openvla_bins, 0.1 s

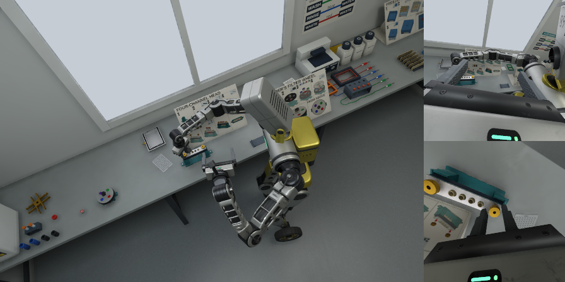R -170 82 1807, 15 53 83, -50 77 -41, 31. L 26 53 1245, -5 -67 74, 98 -18 -9, 110. Base. Camera 1629, -15 -53 -83

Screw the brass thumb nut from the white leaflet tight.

128 128 128 122 106 94 73 128 128 128 128 128 128 255 128 128 128
